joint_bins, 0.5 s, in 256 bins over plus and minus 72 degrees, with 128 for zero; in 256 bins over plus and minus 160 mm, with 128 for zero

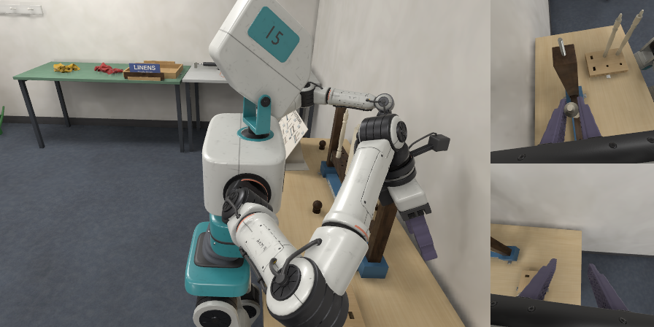R joints 140 72 -95 123 -78 101 56, 401 -320 517, 50 -4 -87, -8 -100 0, 65. L joints 106 44 -101 78 -53 78 -60, 540 172 372, 0 -50 -87, -100 1 0, 22. Torso joints 387. Base. Camera 37 -810 958, 1 87 -49, 100 1 3

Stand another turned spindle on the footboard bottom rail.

128 128 128 128 128 128 128 130 129 128 128 127 128 130 127 82 128 128 128 128
